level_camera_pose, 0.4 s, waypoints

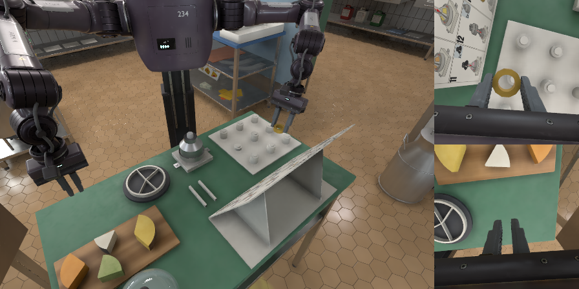R -375 495 381, 0 100 -1, -80 -1 -59, 13. L 226 514 675, -21 95 -23, -73 0 69, 40. Base. Camera 1505, 0 67 75, 100 0 0
R406624345500600499420499441013 L557629419479595477427500569040 B500500500

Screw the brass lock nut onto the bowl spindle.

L520626416480595476422500563027
